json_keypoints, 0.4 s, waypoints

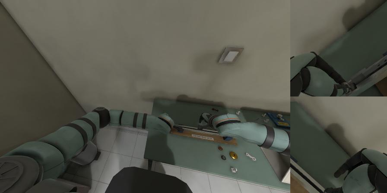R 438 -231 141, 0 0 -100, 100 -4 0, 14, tips 13 21 105, 13 58 105, 5 36 62. L 452 -44 72, 5 -13 -99, -99 -11 -3, 0, tips 13 -34 104, 14 -44 105, 6 -38 52. Base. Head 11 41. Camera 115 15 645, 68 15 -71, 20 -98 -2
{"right": {"points": [437.7, -231.1, 260.8, 421.1, -230.6, 140.8, 454.6, -231.8, 140.9], "thumb": [13.0, 20.9, 104.7], "index": [12.8, 57.7, 105.4], "middle": [5.4, 36.4, 61.8]}, "left": {"points": [445.9, -27.7, 190.7, 441.9, -45.0, 71.6, 461.8, -42.7, 72.3], "thumb": [12.8, -33.8, 104.5], "index": [13.8, -44.3, 105.2], "middle": [5.7, -37.9, 52.5]}, "base": [0.0, 0.0, 0.000], "head": [0.199, 0.720]}

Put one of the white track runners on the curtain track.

{"right": {"points": [403.4, -284.9, 253.3, 386.7, -284.5, 133.3, 420.3, -285.2, 133.3], "thumb": [13.0, 21.0, 104.7], "index": [12.6, 57.5, 105.4], "middle": [5.4, 36.5, 62.0]}, "left": {"points": [445.6, -28.4, 229.2, 441.5, -45.1, 110.0, 461.4, -42.9, 110.7], "thumb": [12.8, -31.9, 104.6], "index": [13.7, -47.1, 105.2], "middle": [5.7, -37.9, 52.3]}, "head": [0.198, 0.720]}
